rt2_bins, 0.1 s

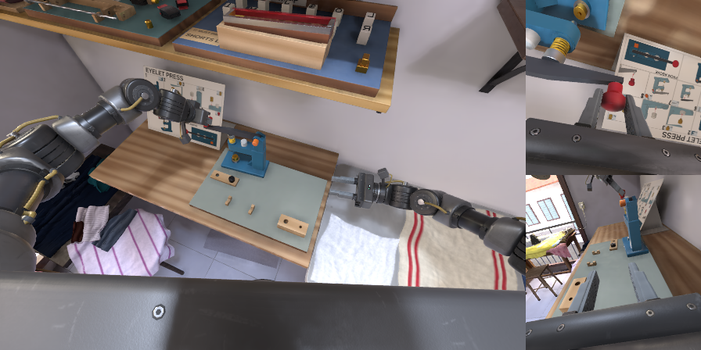R 495 -233 968, 26 95 -17, 96 -27 0, 45. L 711 242 1054, 60 -16 -79, 26 96 0, 32. Base. Head 2 57. Camera 121 3 1600, 54 2 -84, 3 -100 0

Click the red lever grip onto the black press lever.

0 128 128 128 128 128 128 150 128 128 128 128 128 128 146 128 128 128 128 128
